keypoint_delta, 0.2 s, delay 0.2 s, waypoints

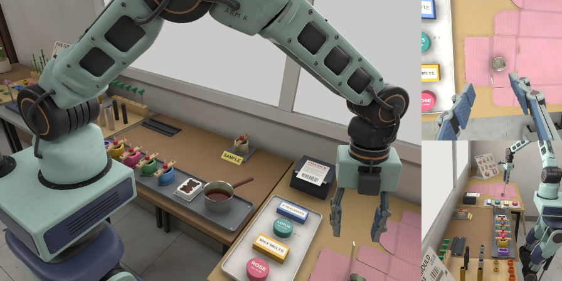R 314 452 413, 15 99 -4, 94 -16 -30, 60. Base. Camera 634, 1 52 86, 100 -3 0

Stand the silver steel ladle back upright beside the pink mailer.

R497479501499499500499500500 B500500500
